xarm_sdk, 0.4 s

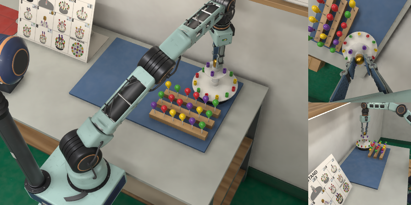R 655 -189 200, 0 0 -100, 73 69 0, 29. Base. Camera -441 -613 1421, 51 35 -78, 50 -87 -6
arm.set_servo_cartesian([654.5, -189.3, 199.6, -180.0, -0.2, 133.5])
arm.set_gripper_position(178)
base.move(0.0, 0.0, 0.0)

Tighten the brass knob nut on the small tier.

arm.set_servo_cartesian([654.4, -189.5, 199.6, -180.0, -0.2, 105.3])
arm.set_gripper_position(142)
